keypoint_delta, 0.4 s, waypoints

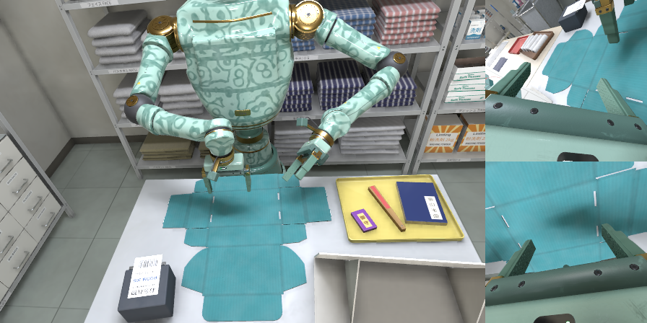R -125 717 686, 0 100 -1, -100 0 4, 110. L 69 661 661, -68 37 -63, -25 70 67, 110. Base. Camera 827, -8 66 74, 99 11 0

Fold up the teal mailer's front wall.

R500500500 L505514518555554536560606496 B500500500
